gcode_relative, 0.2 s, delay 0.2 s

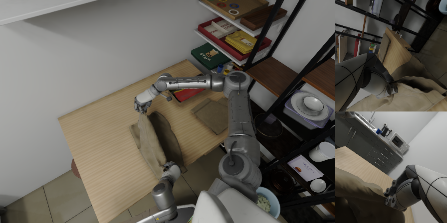R 644 -337 249, 17 17 -97, 41 88 23, 0, tips 16 37 135, 27 49 134, 7 55 136, -11 51 132. L 335 -193 141, 55 -15 -82, 25 97 -1, 0, tips 17 -39 135, 19 -55 135, 8 -52 136, -12 -51 132. Base. Camera 184 27 1087, 34 -45 -83, -79 -62 2

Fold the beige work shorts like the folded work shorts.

G4 P0
